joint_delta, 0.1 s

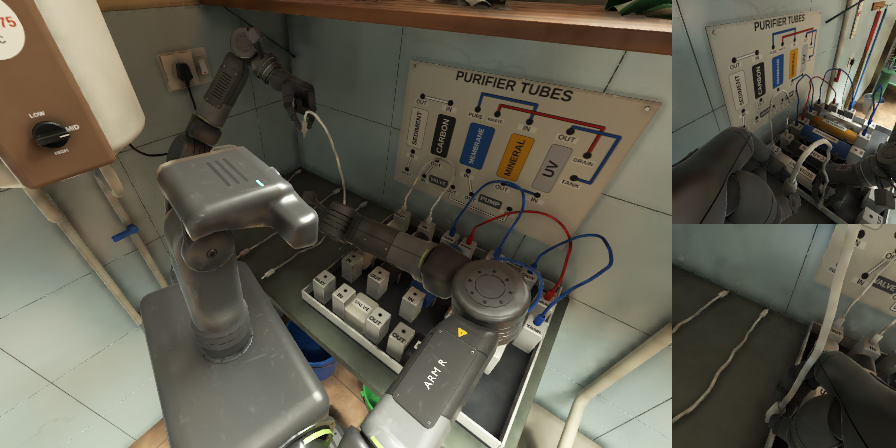R joints 112 -6 -94 98 -114 67 -76, 384 235 993, -8 31 -95, 96 27 1, 5, tips 16 39 124, 25 61 125, 6 56 125, -10 41 57, -22 40 52. L joints 142 72 -89 73 133 -102 15, 373 390 1278, -22 -56 -80, -93 37 1, 2, tips 16 -36 124, 17 -60 126, 7 -45 63, -10 -43 56, -22 -42 51. Torso joints 239. Base. Camera 28 -249 1569, 43 63 -65, 82 -57 0

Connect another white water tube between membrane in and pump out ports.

R504505505502507500491495t501516494i498489496m500493497r500501499l500500500 L497502501515502510509498t501485495i501516494m500500500r500500500l501500500 B500500500
